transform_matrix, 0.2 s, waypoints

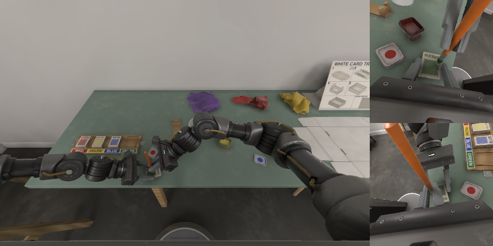R 379 136 91, -20 71 -68, 96 26 0, 10. L 391 156 22, 21 -76 -62, -97 -26 0, 51. Base. Head 0 48. Camera 129 0 642, 67 0 -74, 0 -100 0
right matrix: -0.176 0.965 -0.196 0.379 0.652 0.264 0.711 0.136 0.737 -0.003 -0.675 0.091; gripper: 0.010
left matrix: 0.156 -0.966 0.206 0.391 -0.595 -0.258 -0.761 0.156 0.788 -0.004 -0.615 0.022; gripper: 0.051
base: 0.000 0.000 0.000
head: 0.000 0.839

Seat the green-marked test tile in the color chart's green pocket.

right matrix: -0.176 0.964 -0.197 0.393 0.652 0.264 0.710 0.130 0.737 -0.004 -0.676 0.104; gripper: 0.000
left matrix: 0.159 -0.965 0.207 0.391 -0.599 -0.261 -0.757 0.157 0.784 -0.003 -0.620 0.020; gripper: 0.042
